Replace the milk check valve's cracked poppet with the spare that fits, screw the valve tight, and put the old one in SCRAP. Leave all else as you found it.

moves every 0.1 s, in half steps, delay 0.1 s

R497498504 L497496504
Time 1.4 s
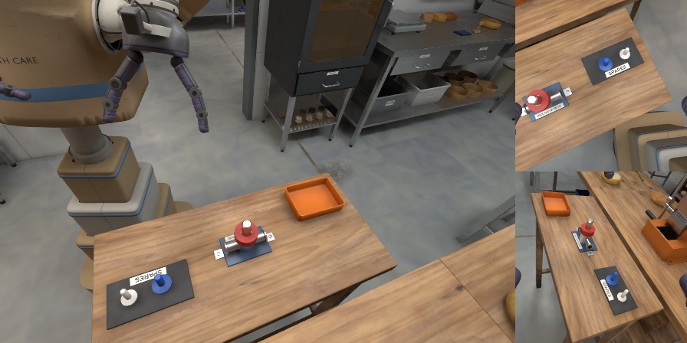C548 R393565339589543483494475403126t500426646i500574647e287499356 L464563334494587451400495503126t500575646i500426647e497509415

B500502501
B500507503
B500515506
B500523509
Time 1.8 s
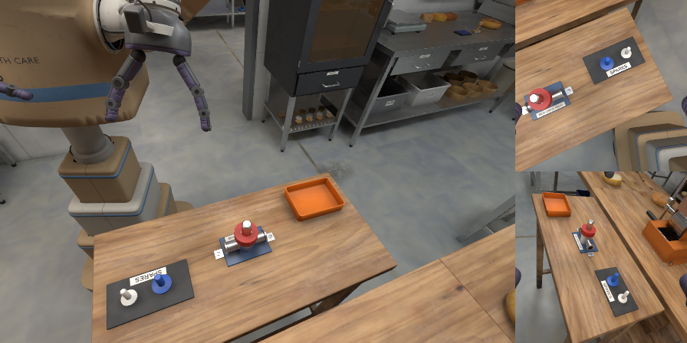C548 R398565340589543485495475403126t500426646i500574647e291499356 L468562336495587451400495501126t500575646i500426647e500509417

L505500502 B499530512
R505498502 B499536515
B499544518
B499548520
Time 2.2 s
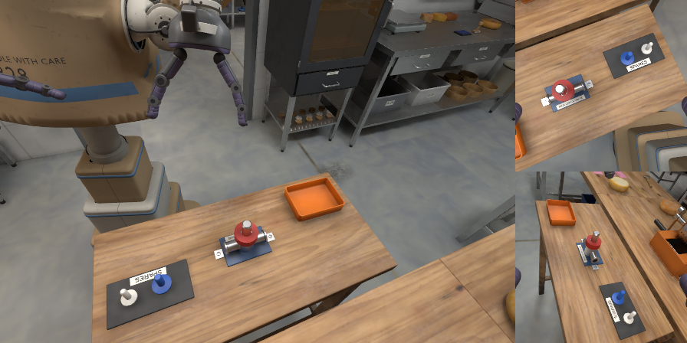C548 R415565342590543488499475403126t500426646i500574647e308499354 L486563341497587451400495497126t500575646i500426647e514509423

B498554522
B498558524
B498562525
B498564526
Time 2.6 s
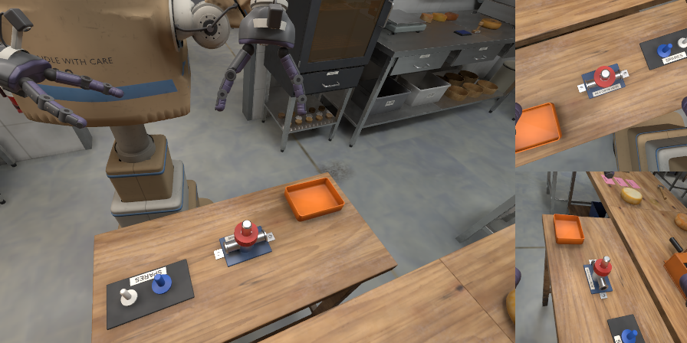C548 R448565348590543495507475403126t500426646i500574647e337499352 L519563353501587451401495490126t500575646i500426647e538509436

B497564527
B497565527
B498564526
B498562526
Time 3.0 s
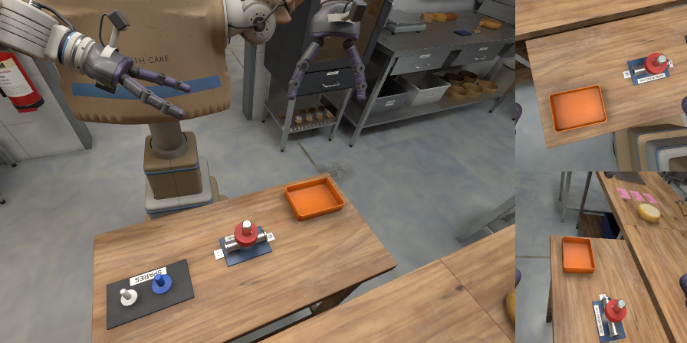C548 R481565358590543502515475404126t500426646i500574647e369499352 L551563368505587451402495482126t500575646i500426647e563509452

B498561525
B498557523
B498553522
B499548520
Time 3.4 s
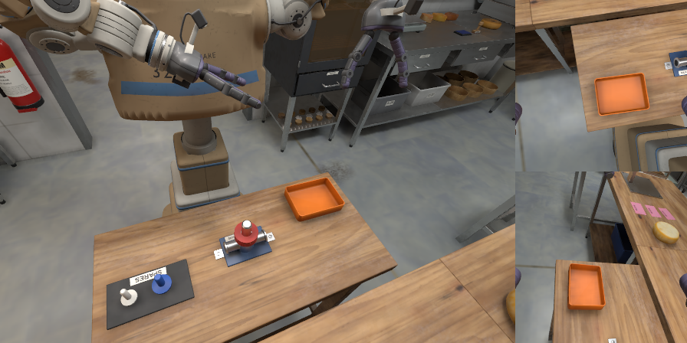C548 R508565368590543509521475406126t500426646i500574647e398499355 L578563383508587451403495475126t500575646i500426647e584508468

B499543517
B499536515
B499530513
B500523510
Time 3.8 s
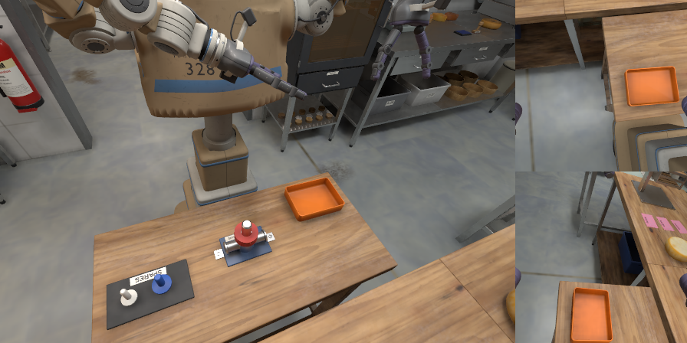C548 R523565374589543512525475406126t500426646i500574647e416500357 L592563392510587452404495471126t500575646i500426647e597508479

B500516506
hold
hold
hold
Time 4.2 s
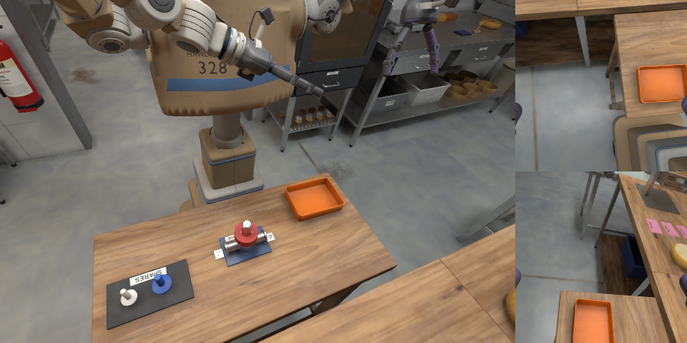C548 R527565376589543513526475407126t500426646i500574647e421500358 L595563394510587452405495470126t500575646i500426647e600508481

hold
hold
Rt500502500i500498500 L498506501493506508500t500498500i500503500
Rt500512500i500488500 L493514495485512514500t500488500i500512500
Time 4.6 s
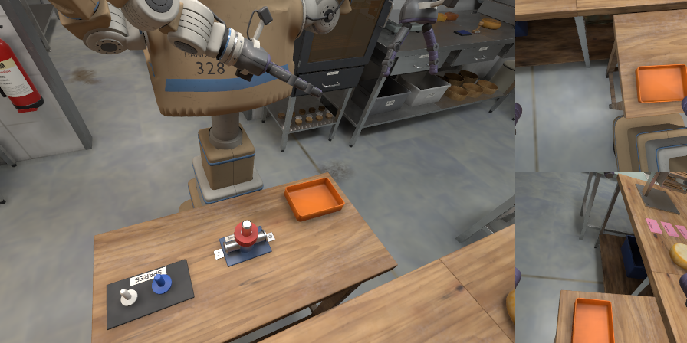C548 R527565376589543513526475407126t500426646i500573647e421499358 L595563394508586450404492472126t500574646i500427647e602511482

L489524490477518522500t500488500i500512500
Rt500510499i500489499 L486532485471520527500t500489500i500511500
Rt500507499i500490499 L481540478470522530500t500493500i500511500
Rt500506500i500489500 L474544468471524527500t500494500i500511500
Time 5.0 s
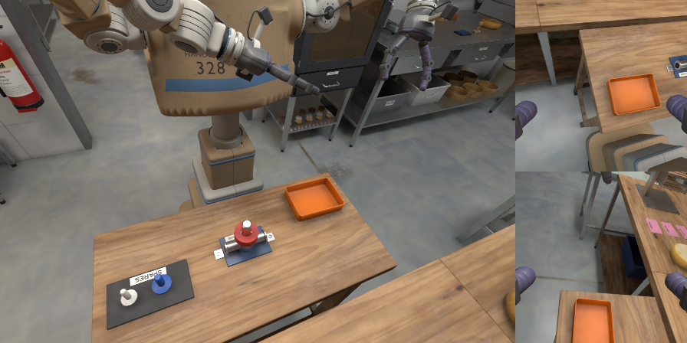C548 R527565376589543513526475407099t500441646i500557646e421499358 L592571390481572434406468492099t500559646i500443647e615539484

Rt500506500i500495500 L461552455473524526500t500495500i500511500e532686432
Rt500506500i500495500 L451560444475522523500t500494500i500511500e502630463
Rt500498500i500496500 L447562441484514517500t500493500i500511500e494564487
Rt500507501i500480499 L444556438491510509500t500492500i500511500e501522475
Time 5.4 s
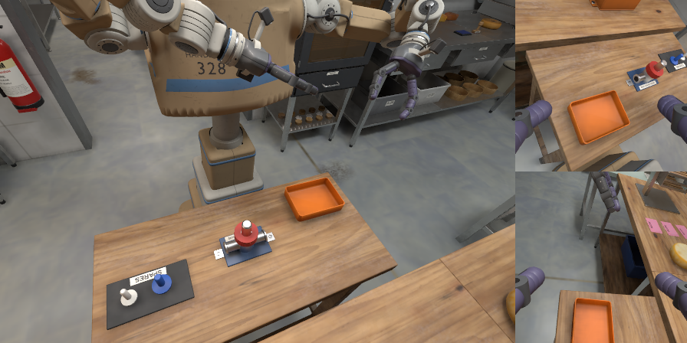C548 R527565376589543513526475407089t500445646i500550647e421499358 L582584377461558428412454511078t500551646i500456647e619568474

Rt500502500i500499500 L442552439498506501500t500492500i500512500e507524439
Rt500504500 L443548441504504494500t500492500i500511500
R497498499i500509500 L438544441507502488500t500492500i500505500e497534382
L433546439514500482500t500493500i500504500e491508365
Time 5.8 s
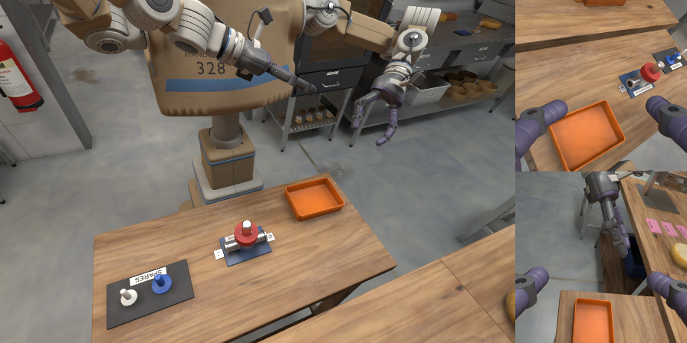C548 R527565376589543513526475407084t500449646i500549647e421499358 L569595364462562432410458512058t500541646i500467647e619574456

L429546439517496474500t500493500i500501500e482484351
L428548441517494470500t500493499i500514497e463466343
L426548442517492465500t500496500i500501500e447446342
L428550446514488460500t500494499i500507499e428414344
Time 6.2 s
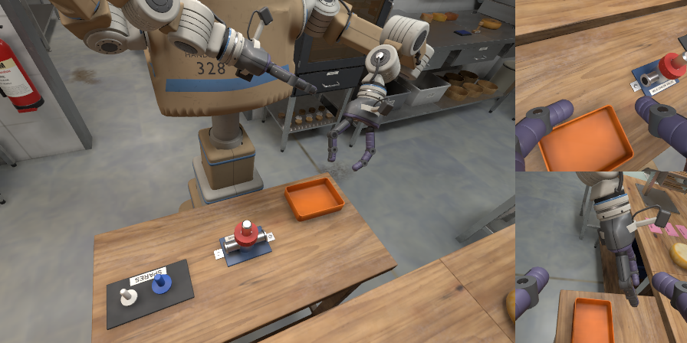C548 R527565376589543513526475407085t500449646i500550646e421499358 L556605352476575438403475506044t500534646i500474646e612568424

L441544455512488459500t500498500i500495501e413404364
L459532469508488465500e412416398
R497500499510508502500e497510488 L474518482504490476500e432444437
R499506489527524505500e499514483 Li500497500e467476473
